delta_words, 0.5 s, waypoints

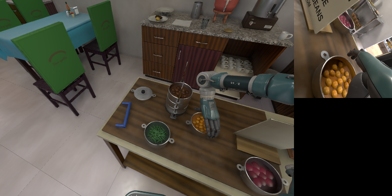R 286 545 313, -14 99 -4, 29 0 -96, 96, tips 15 -33 110, 21 126 111, 4 127 112, -13 126 108, -30 122 87. Base. Head 7 49. Camera 602, 0 75 66, 100 0 0

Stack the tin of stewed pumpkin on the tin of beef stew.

R down 13 tipaway 0t500501501i500497502m500498501r500499501l501499502 B500500500
